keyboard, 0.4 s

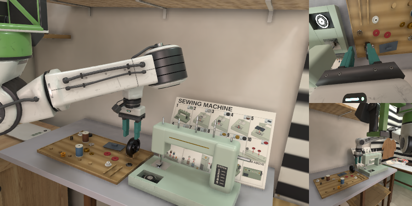R -68 397 919, 2 100 3, -91 0 42, 40. Base. Camera 540, 2 27 96, 100 -6 0

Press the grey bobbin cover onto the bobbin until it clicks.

> a46 f29 w74 k1 q3 j1
